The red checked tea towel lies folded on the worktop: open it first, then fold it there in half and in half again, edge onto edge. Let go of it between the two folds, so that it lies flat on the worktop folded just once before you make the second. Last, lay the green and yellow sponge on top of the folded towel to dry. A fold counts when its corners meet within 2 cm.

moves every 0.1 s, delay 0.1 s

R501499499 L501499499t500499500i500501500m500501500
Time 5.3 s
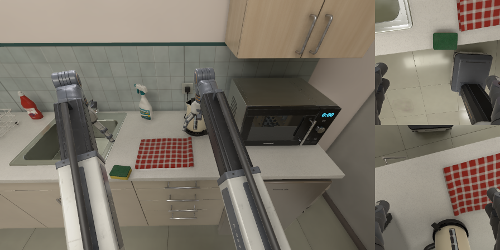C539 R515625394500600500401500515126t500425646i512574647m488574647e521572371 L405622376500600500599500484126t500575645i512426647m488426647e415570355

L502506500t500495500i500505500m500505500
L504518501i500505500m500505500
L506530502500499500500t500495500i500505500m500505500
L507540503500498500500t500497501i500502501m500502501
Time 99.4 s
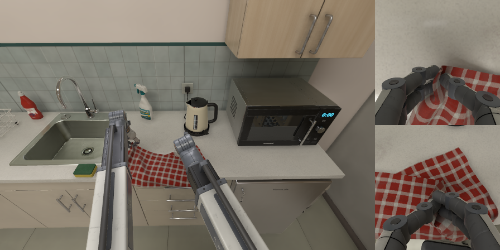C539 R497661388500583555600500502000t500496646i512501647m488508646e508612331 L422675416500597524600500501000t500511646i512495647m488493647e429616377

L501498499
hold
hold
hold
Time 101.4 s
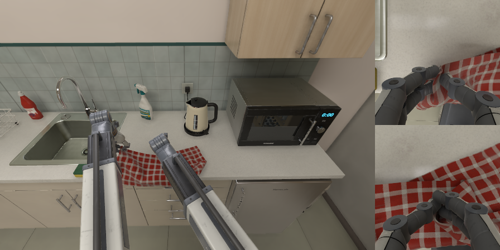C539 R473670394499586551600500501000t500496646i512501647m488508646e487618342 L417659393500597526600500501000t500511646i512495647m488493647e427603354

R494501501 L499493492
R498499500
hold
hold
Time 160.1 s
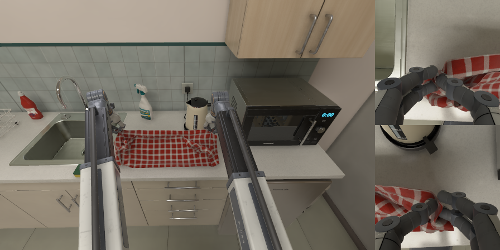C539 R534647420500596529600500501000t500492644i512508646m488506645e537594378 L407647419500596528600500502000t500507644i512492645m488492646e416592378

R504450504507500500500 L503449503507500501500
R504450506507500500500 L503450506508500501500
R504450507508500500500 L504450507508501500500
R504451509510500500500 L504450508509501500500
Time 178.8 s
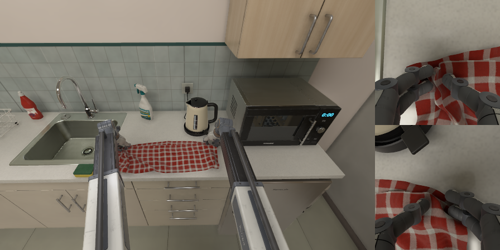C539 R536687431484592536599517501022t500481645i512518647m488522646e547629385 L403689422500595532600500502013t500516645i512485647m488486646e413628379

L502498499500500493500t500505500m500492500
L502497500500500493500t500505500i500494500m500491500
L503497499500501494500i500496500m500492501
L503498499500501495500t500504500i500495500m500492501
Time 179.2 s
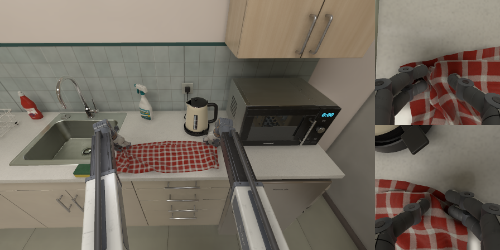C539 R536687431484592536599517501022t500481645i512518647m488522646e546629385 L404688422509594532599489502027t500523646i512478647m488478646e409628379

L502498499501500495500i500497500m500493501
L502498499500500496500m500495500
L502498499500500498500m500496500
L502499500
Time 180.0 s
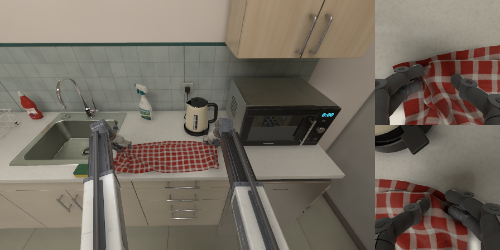C539 R536687432484592536599517501022t500481645i512518647m488522646e546629385 L406688422516593533598483501037t500527646i512474647m488471647e407628380

Lm500501500
Lm500501500
L500500501m500502500
L499500505
L498500508
L498500509
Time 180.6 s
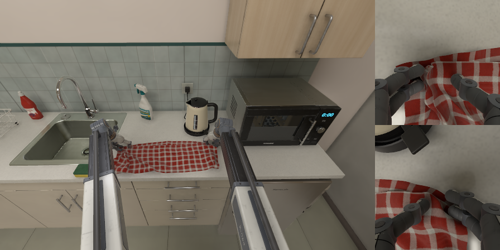C539 R536687432484592536599517501022t500481645i512518647m488522646e546629385 L406688424516593533598482501035t500527646i512474647m488474646e407628381

L497498505499500499500
L494494500496500499500m500499501
L493492492494501498500
L495494484493502498500
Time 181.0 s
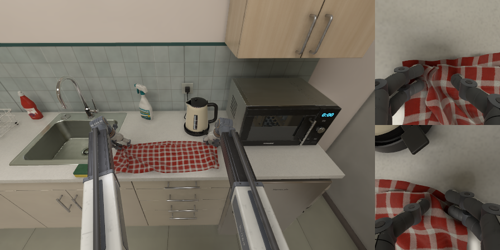C539 R536687431484592536599517501022t500481645i512518647m488522646e546629385 L404687425517594529598481502035t500527646i512474647m488474647e405628384

L498497479493502497500
L500499478492501497500
L506500481493501498500
L514500487495501498500
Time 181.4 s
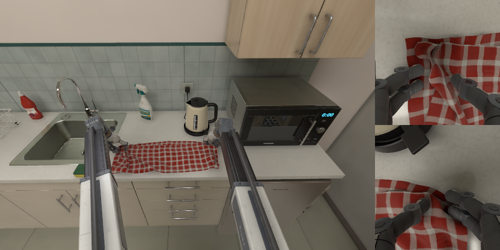C539 R536687431484592536599517501022t500481645i512518647m488522646e547629385 L403687417522596518597478502035t500527646i512474647m488474647e401626383

L518500492496501498500
L518500496497501498500
L515499498
L511499499499500498500
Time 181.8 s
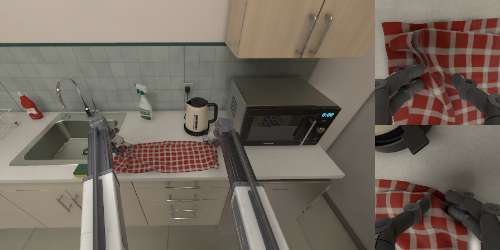C539 R536687431484592536599517501022t500481645i512518647m488522646e546629385 L410687414525596513597475502035t500527646i512474647m488474647e405626383

L507499499
hold
hold
hold
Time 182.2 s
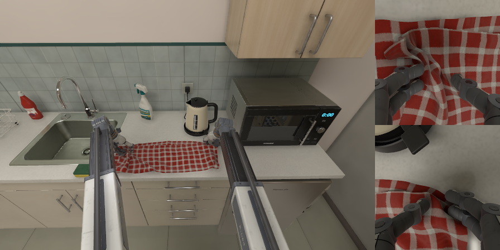C539 R536687431484592536599517501022t500481645i512518647m488522646e547629385 L413687414526596512596474502035t500527646i512474647m488474647e407626383

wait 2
L501500499
hold
L500500499
R501499499 L500500499
L500501499
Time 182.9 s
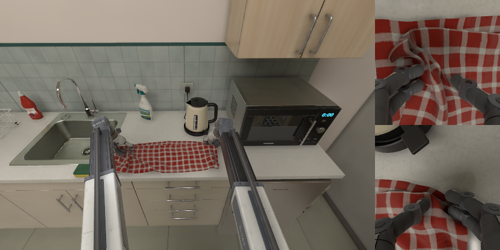C539 R536687431484592536599517501022t500481645i512518647m488522646e546629385 L413688414526596513596474502035t500527646i512474647m488474647e407627383

R502500500 L499501500
R504500500 L496500500m500499500
R506499500 L493500501
R506499501i500499500 L492500501i500499500
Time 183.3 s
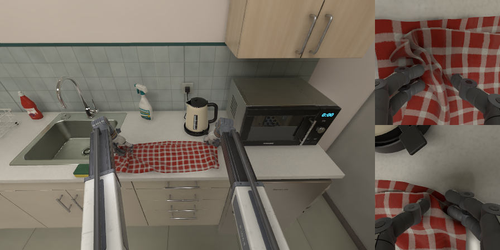C539 R537687432484592536599517501021t500481645i512518647m488520646e547629385 L411688414526596512596474502034t500527646i512475647m488476646e407627384

R506500501t500501500 L492500500m500497500
R506500501 L492499500
R507499500m500502501 L491499500m500496501
R507499500 L492500501i500498500m500496501
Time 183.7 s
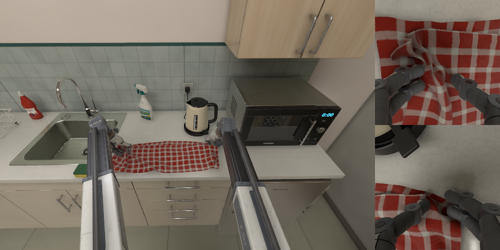C539 R539687432484592536599517501020t500482645i512517647m488520646e549629386 L408688415526596513596474502034t500527646i512475646m488475646e404627384

R507500501 L492500501m500496501
R506500501 L492500500
R506499501 L492500500
R506499501 L492500500m500495501
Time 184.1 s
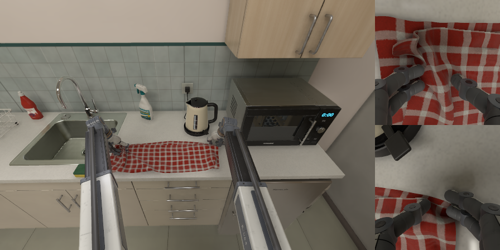C539 R542687433484592536599517501019t500482645i512517647m488519646e551629386 L405688415526596512596474502034t500527646i512474646m488475646e400627385

R505500500t500495500i500504500 L493500500
Rt500491500i500509500m500508501 Li500498501
R501499499m500510501 Lm500494502
Rm500511501
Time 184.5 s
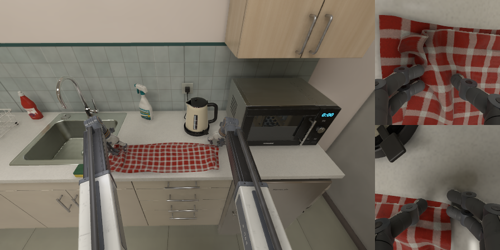C539 R543687433483592536599517501028t500476645i512522647m488520645e553629387 L402688416526596512596474502034t500527646i512474646m488475646e398627386

Rm500510502
Rm500509502 Lm500494502
Lm500493502
Rm500508502
Rm500508502
hold
R500499499m500508502 L498497499501500501500
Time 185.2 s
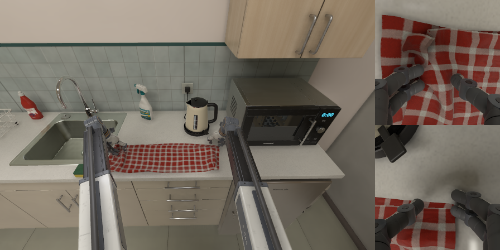C539 R543687433484592536599517501036t500473645i512526647m488525646e553629387 L402688416526596512596474502035t500527646i512474647m488475647e398627386

R500497499 L493493499m500492502
R496495496m500508502 L491487502503500502500m500493501
R491494492 L492481507506499503500i500501500m500499500
R488496489501500501500m500503500 L495479512508498503500m500504499
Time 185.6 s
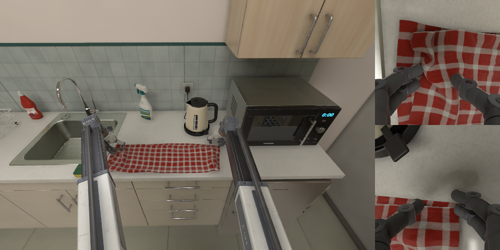C539 R542686432484592535599517501039t500473645i512526647m488532648e552628386 L400685416524596515597476501039t500527646i512473647m488468648e397625385

R488498489m500497499 L497482517509498503500m500506499
R491501492m500494499 L500487519509498503500
R496502495m500494499 L502494518509498502500
R499502497 L502498515507499501500
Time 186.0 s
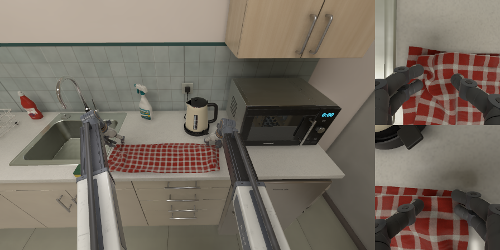C539 R538686429483592536598518501038t500473645i512526647m488529647e549628382 L398679424519594528598480501036t500527646i512474647m488473647e398620385

R499502498m500497499 L502499511505499501500
Rm500498500 L502499507504499501500
R500501499
L500499500
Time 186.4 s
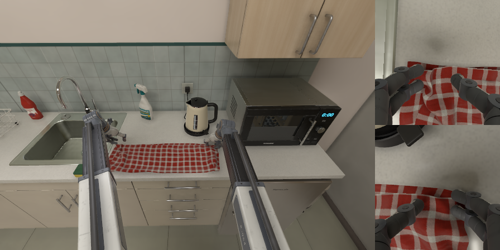C539 R537686429483592536598518501035t500473645i512526647m488525646e548629381 L399679429517592534598481501036t500527646i512474647m488474647e400621385

hold
Rm500501501 L500498499
Rm500502501 L500500499
L501504501
L501509502501500500500
Rm500503501 L501512503
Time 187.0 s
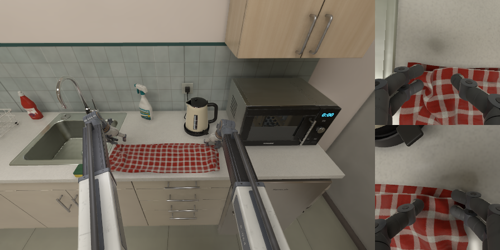C539 R538687429483592536598518501035t500473645i512526647m488524646e548629381 L399680429517592535598481501036t500527646i512474647m488474647e400622386

L501513502501500500500
L501512501
Rm500504501 L500508499
L500505499
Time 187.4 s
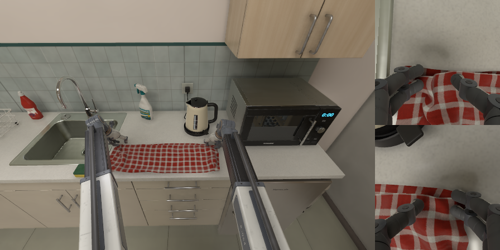C539 R538686429483592536598518501035t500473645i512526647m488525646e548629381 L399686431517592536598481501036t500527646i512474647m488474647e400627386

L500502499
hold
Rm500504502
L501499499
Rm500505502 Lm500500499
hold
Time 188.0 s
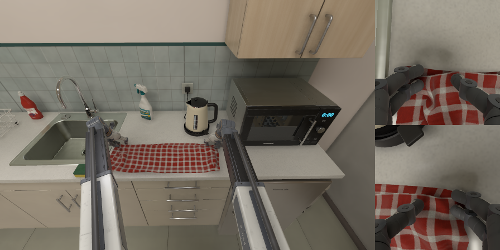C539 R537686429483592536598518501035t500473645i512526647m488525647e548629381 L399687431517592536598481501035t500527646i512474647m488474647e400629386

hold
L500499499
R500500499 L500500499
hold
R501499499m500506501 L501500499
L501500499m500499501
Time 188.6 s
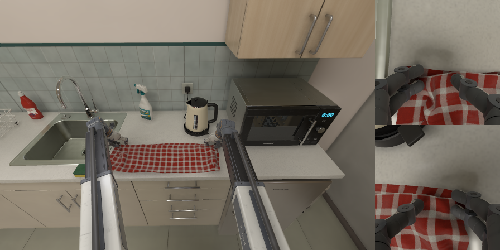C539 R537686428483592536598518501036t500473645i512526647m488526647e548629381 L399688431517592536598481501035t500527646i512474647m488475646e400629386

R501500500
R501500500 L498499501
R503500500m500503500 L496500502m500498501
R504500500 L494500503
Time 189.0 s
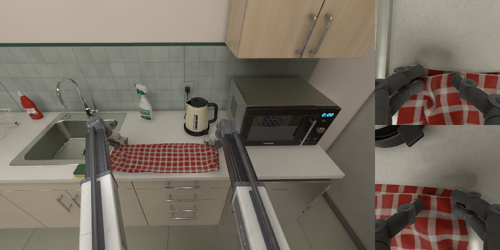C539 R537686429483592536598518501037t500473645i512526647m488528647e548629382 L398688431517592536598481501035t500527646i512474647m488475646e400629387

R503499500m500502500 L494499503
R503499500 L494499503m500496502
R503499501 L494499503
R504500501m500501501 L494499503m500495502
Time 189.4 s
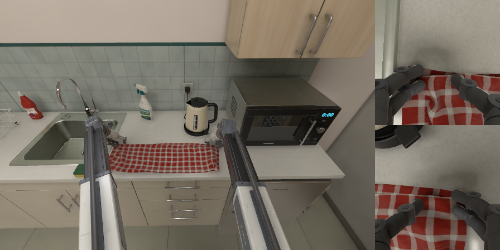C539 R539686429483592536598518501037t500473645i512526647m488528647e549629382 L396688432517592536598481501034t500527646i512474647m488476646e397629388

R503499500 L495500503
R502499499m500501501 L497500501m500494501
L499499500m500493501
hold
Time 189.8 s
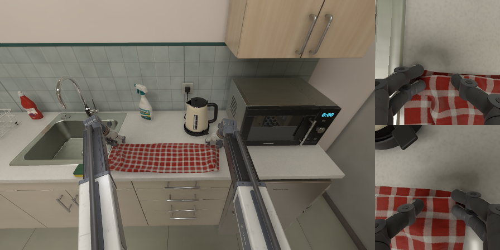C539 R539686429483592536598518501036t500473645i512526647m488526647e550629382 L394688433517592536598481501034t500527646i512474647m488476646e395629389

hold
Lm500494501
Lm500494501
Lm500494501
Rm500502500
L500499499
R500492499 L501492499
R499485498 L502485497
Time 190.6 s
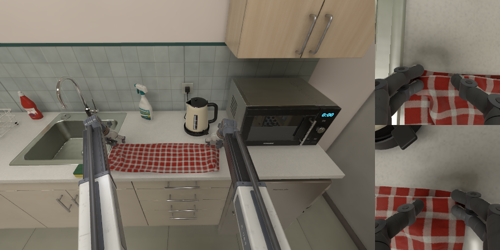C539 R540686429483592536598518501036t500473645i512526647m488526647e550629382 L394688433517592536598481501036t500527646i512474647m488473647e395629389

R495481492500500499500m500501500 L509480492501500502500m500499501
R490481487500500497500m500499500 L517480486501500503500m500503500
R487484484501500497500 L522482482501500504500m500504499
R487487483501500497500 L522484481501500504500m500504499
